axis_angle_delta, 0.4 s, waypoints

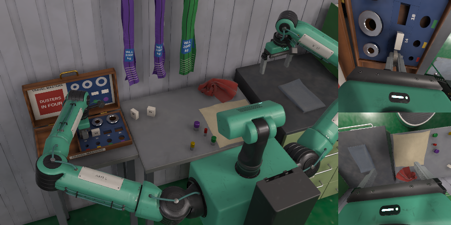R 442 -363 320, 0 0 -100, -1 100 0, 110. L 627 413 36, 0 0 -100, -100 6 0, 9. Base. Camera -528 555 1282, 65 -30 -70, -40 -92 3

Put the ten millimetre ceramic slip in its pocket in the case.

right position: 0.0 0.0 0.0; rotation: 0.99 0.15 0.00 0.1
left position: -0.1 0.0 -0.1; rotation: -0.02 0.75 -0.67 0.8; gripper: 2.4
base: 0.0 0.0 0.0
